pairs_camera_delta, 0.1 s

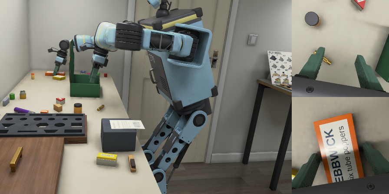R -633 -171 1852, -39 90 20, -17 -28 94, 79. L -257 -86 1258, -34 92 20, -25 -29 92, 56. Base. Camera 434, 9 -96 -28

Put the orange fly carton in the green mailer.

R: position x=+0 y=+0 z=+0 rotation rx=+0.1 ry=+0.0 rz=+0.1 grip=-3 | L: position x=+0 y=+0 z=+0 | base forward=+0 left=+0 turn_left=+0.0
